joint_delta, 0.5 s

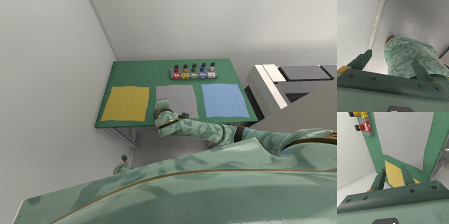R joints 26 18 -65 121 16 -112 10, 426 -52 874, 77 0 -64, -64 0 -77, 42. L joints -21 1 -12 91 15 -75 35, 178 182 560, 0 1 -100, 0 -100 -1, 110. Torso joints 334. Base. Camera 131 -16 1351, 46 -12 -88, -24 -97 0

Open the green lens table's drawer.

R501500500498501501500500 L501500500499501499500500 B385504400
